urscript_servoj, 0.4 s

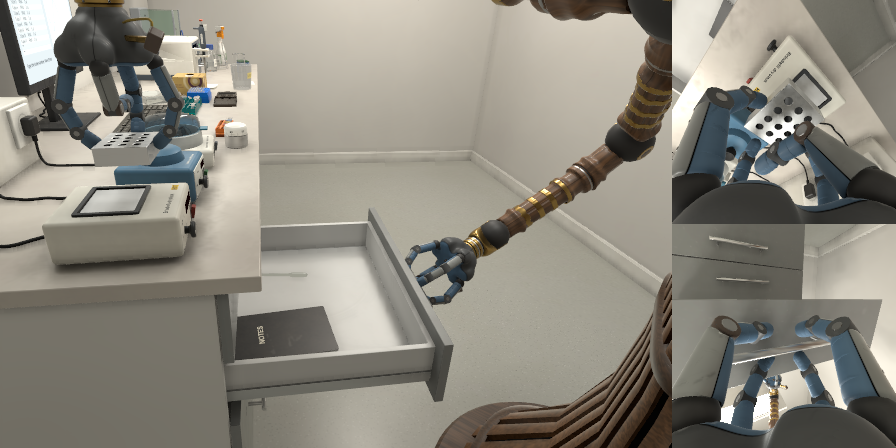R joints 88 48 -145 95 -16 27 -7, 445 -61 34, 35 91 -23, -60 40 69, 49, tips 0 -34 179, 35 0 179, 0 35 179, -35 0 179. L joints -23 94 88 87 -94 -93 -108, 728 450 449, -2 -1 -100, -71 70 1, 15, tips 0 -34 122, 45 0 178, 0 -69 179, -44 0 178. Torso joints 320. Camera 94 798 640, 51 -74 -45, -81 -58 3
servoj([1.5316, 0.8381, -2.5309, 1.6556, -0.2787, 0.4777, -0.1140]) # right
rq_move(191) # right
set_thumb([0.000, -0.034, 0.179]) # right
set_index([0.035, 0.000, 0.179]) # right
set_middle([0.000, 0.035, 0.179]) # right
set_ring([-0.035, 0.000, 0.179]) # right
servoj([-0.4087, 1.6424, 1.5328, 1.5155, -1.6470, -1.6239, -1.8841]) # left
rq_move(235) # left
set_thumb([0.000, -0.034, 0.122]) # left
set_index([0.045, 0.000, 0.178]) # left
set_middle([0.000, -0.069, 0.179]) # left
set_ring([-0.044, 0.000, 0.178]) # left
set_torso([0.320])

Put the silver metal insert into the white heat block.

servoj([1.5320, 0.8342, -2.5309, 1.6480, -0.2791, 0.4836, -0.1165]) # right
rq_move(190) # right
set_ring([-0.036, 0.001, 0.179]) # right
servoj([-0.3208, 1.6364, 1.5360, 1.4096, -1.6270, -1.6164, -1.8716]) # left
rq_move(234) # left
set_index([0.033, 0.000, 0.174]) # left
set_middle([0.000, -0.070, 0.179]) # left
set_ring([-0.032, 0.000, 0.174]) # left
set_torso([0.323])
